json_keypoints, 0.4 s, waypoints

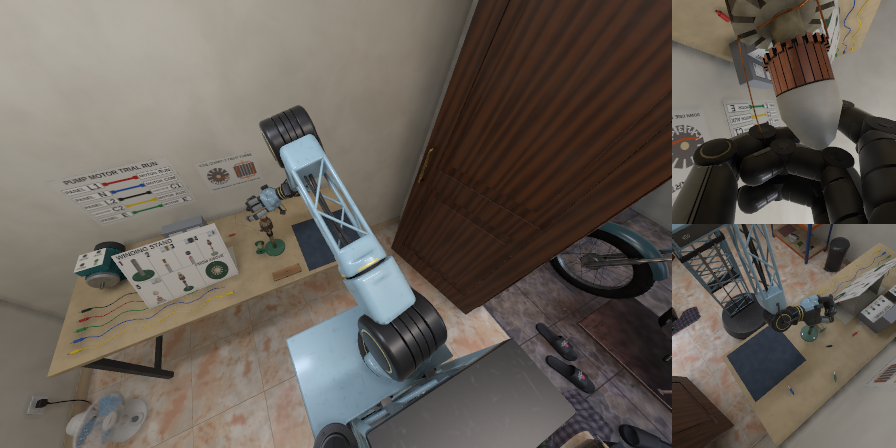R 836 249 306, 25 88 -41, -87 39 31, 0, tips 0 3 158, 30 31 178, 0 -21 119, -30 -25 119. Base. Camera 9 172 1092, 57 -26 -78, -42 -91 0
{"arm": {"points": [806.9, 143.6, 355.5, 845.0, 245.1, 303.1, 827.7, 252.9, 309.4], "thumb": [0.0, 3.2, 158.5], "index": [30.3, 30.5, 178.0], "middle": [0.0, -21.5, 119.4], "ring": [-30.3, -25.1, 119.1]}, "base": [0.0, 0.0, 0.000]}

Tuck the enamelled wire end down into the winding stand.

{"arm": {"points": [853.8, 140.9, 361.3, 871.0, 243.2, 300.2, 854.5, 249.5, 309.4], "thumb": [0.0, 13.1, 151.7], "index": [30.3, 30.5, 178.1], "middle": [0.0, -25.6, 118.6], "ring": [-30.3, -25.0, 119.1]}, "base": [-0.1, 0.0, 0.000]}
